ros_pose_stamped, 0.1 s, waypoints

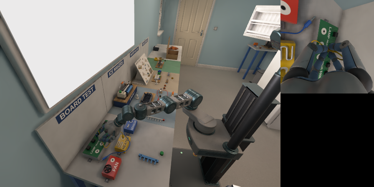R 769 217 101, 62 18 -77, 67 -64 39, 10, tips 0 -10 156, 19 0 157, 0 19 157, -12 0 156. Base. Camera 482 713 824, 8 -82 -57, -99 -11 2
pose: {position: {x: 0.7687, y: 0.2173, z: 0.1010}, orientation: {x: 0.840, y: 0.422, z: 0.336, w: 0.061}}
gripper: {position: 0.0102}
thumb: {thumb_x: 0.0000, thumb_y: -0.0100, thumb_z: 0.1561}
index: {index_x: 0.0194, index_y: 0.0000, index_z: 0.1570}
middle: {middle_x: 0.0000, middle_y: 0.0191, middle_z: 0.1569}
ring: {ring_x: -0.0125, ring_y: 0.0000, ring_z: 0.1563}
base: {forward: 0.0000, left: 0.0000, turn_left: 0.000}

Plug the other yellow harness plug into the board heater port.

pose: {position: {x: 0.7683, y: 0.2164, z: 0.0952}, orientation: {x: 0.840, y: 0.422, z: 0.336, w: 0.061}}
gripper: {position: 0.0000}
thumb: {thumb_x: 0.0000, thumb_y: 0.0249, thumb_z: 0.1289}
index: {index_x: -0.0292, index_y: 0.0000, index_z: 0.1136}
middle: {middle_x: 0.0000, middle_y: -0.0298, middle_z: 0.1137}
ring: {ring_x: 0.0358, ring_y: 0.0000, ring_z: 0.1099}
base: {forward: 0.0010, left: 0.0000, turn_left: 0.001}
